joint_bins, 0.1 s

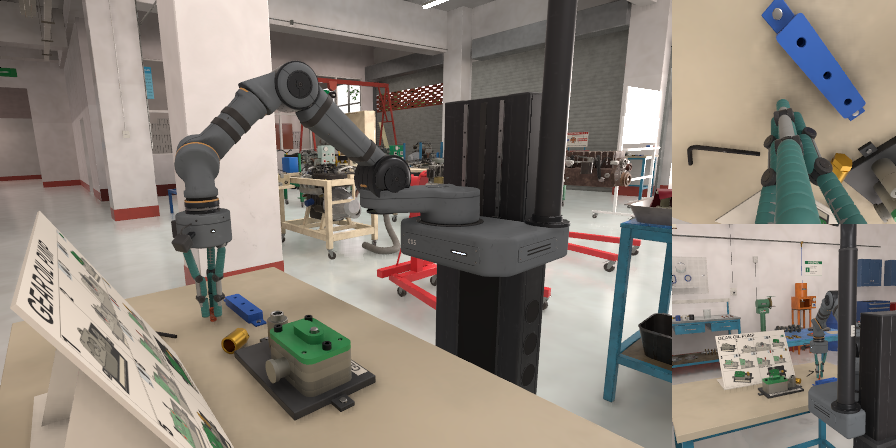R joints 38 -29 41 93 -15 54 67, 587 -157 826, 0 0 -100, -100 0 0, 12. Torso joints 685. Base. Camera 815 610 1139, -56 -80 -19, -81 58 -3

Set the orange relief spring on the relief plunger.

129 123 119 139 129 119 135 16 128 128 128 128
